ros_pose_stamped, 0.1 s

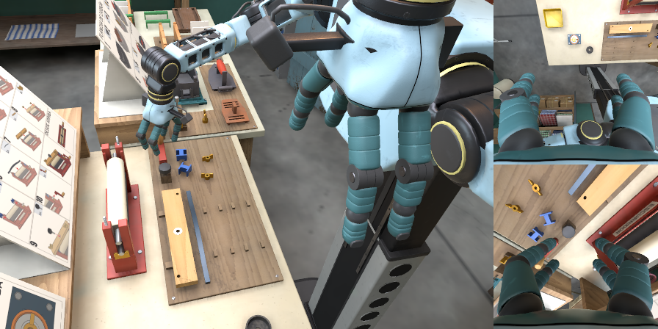R 426 -299 968, 9 0 -100, 68 73 6, 54, tips 19 -35 131, 19 35 131, -19 35 131, -19 -35 130. L 272 280 1418, 0 0 -100, 0 -100 0, 112, tips 19 66 131, 19 -66 131, -19 -66 131, -19 66 131. Base. Camera 418 487 1636, -21 -69 -69, -97 22 7
right_pose: {position: {x: 0.4258, y: -0.2988, z: 0.9685}, orientation: {x: 0.364, y: 0.930, z: 0.018, w: 0.041}}
right_gripper: {position: 0.0540}
right_thumb: {thumb_x: 0.0188, thumb_y: -0.0350, thumb_z: 0.1307}
right_index: {index_x: 0.0186, index_y: 0.0352, index_z: 0.1306}
right_middle: {middle_x: -0.0186, middle_y: 0.0352, middle_z: 0.1307}
right_ring: {ring_x: -0.0186, ring_y: -0.0347, ring_z: 0.1304}
left_pose: {position: {x: 0.2717, y: 0.2804, z: 1.4182}, orientation: {x: 1.000, y: 0.000, z: -0.001, w: 0.001}}
left_gripper: {position: 0.1117}
left_thumb: {thumb_x: 0.0186, thumb_y: 0.0661, thumb_z: 0.1310}
left_index: {index_x: 0.0186, index_y: -0.0661, index_z: 0.1310}
left_middle: {middle_x: -0.0186, middle_y: -0.0661, middle_z: 0.1310}
left_ring: {ring_x: -0.0186, ring_y: 0.0661, ring_z: 0.1310}
base: {forward: 0.0000, left: 0.0000, turn_left: 0.000}

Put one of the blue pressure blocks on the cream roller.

right_pose: {position: {x: 0.3820, y: -0.3539, z: 0.9436}, orientation: {x: 0.201, y: 0.979, z: 0.004, w: 0.019}}
right_gripper: {position: 0.0548}
right_thumb: {thumb_x: 0.0188, thumb_y: -0.0355, thumb_z: 0.1307}
right_index: {index_x: 0.0186, index_y: 0.0362, index_z: 0.1307}
right_middle: {middle_x: -0.0186, middle_y: 0.0363, middle_z: 0.1308}
right_ring: {ring_x: -0.0186, ring_y: -0.0349, ring_z: 0.1304}
left_pose: {position: {x: 0.2716, y: 0.2806, z: 1.4182}, orientation: {x: 1.000, y: 0.000, z: -0.001, w: 0.000}}
